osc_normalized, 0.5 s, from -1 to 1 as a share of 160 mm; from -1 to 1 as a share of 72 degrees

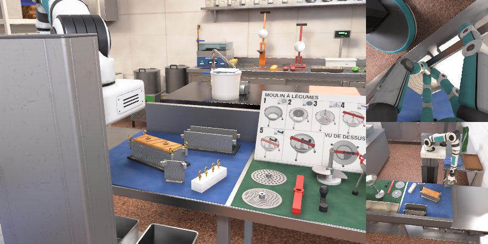R 289 327 23, -1 0 -100, 100 0 -1, 9, tips 0 -13 146, 89 -29 145, 8 10 145, -7 10 145, -89 -29 145. Base. Camera -588 -529 552, 88 37 -29, 38 -92 -2

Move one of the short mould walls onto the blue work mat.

[0.002, -0.003, -0.020, 0.000, 0.000, 0.000, 0.83, 0.000, 0.000, 0.000, 0.000, 0.000, 0.000, 0.003, -0.002, 0.006, -0.005, -0.001, 0.006, 0.000, 0.000, 0.000, 0.000, 0.000, 0.000]
